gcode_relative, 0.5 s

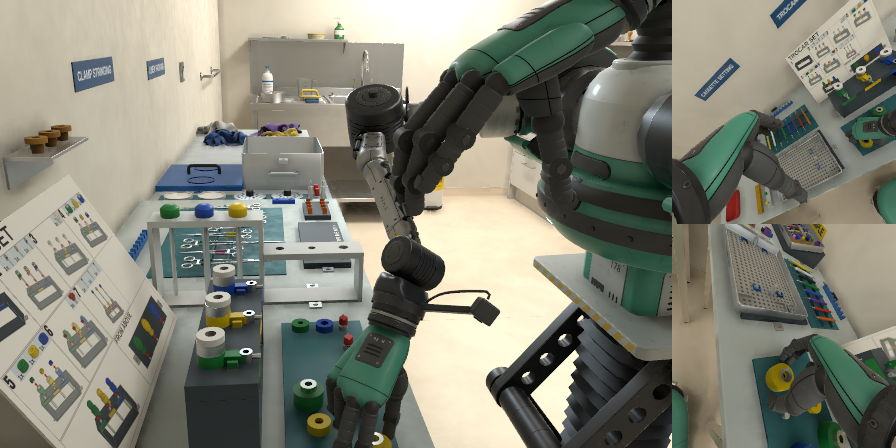R 365 122 24, 0 0 -100, 65 76 0, 56, tips 15 11 125, 24 82 126, 7 83 125, -10 40 66, -21 39 60. L 324 275 378, 0 0 -100, -100 0 0, 96, tips 15 12 123, 21 -106 124, 4 -106 125, -13 -107 122, -28 -104 102. Base. Camera 476 653 483, -11 -94 -32, -99 11 2

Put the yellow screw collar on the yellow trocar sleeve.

T1 G91 G1 X-0.7 Y-0.2 Z0.3 A0.0 B0.0 C0.0 S35.6
T1 M100 (thumb) 0.0 11.0 0.0
T1 M100 (index) 0.1 -12.4 0.2
T1 M100 (middle) 0.0 -12.8 -0.1
